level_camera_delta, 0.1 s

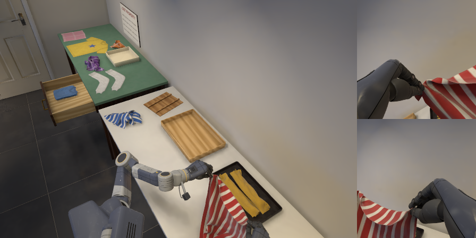R 294 1006 495, -1 55 84, 63 -65 43, 0, tips 14 41 125, 23 49 125, 4 48 126, -13 47 122, -28 49 110. L 153 1006 737, 60 74 31, -66 68 -34, 0, tips 14 -43 125, 23 -47 125, 3 -55 127, -13 -47 122, -27 -48 109. Base. Camera 2159, 0 66 75, 100 0 0

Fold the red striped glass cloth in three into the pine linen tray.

R495468500503499498500t502519493i496490496m501494497r500501500l500500500 L493467502503500496500t503479492i497509496m501509495r500500500l500500500 B500500500
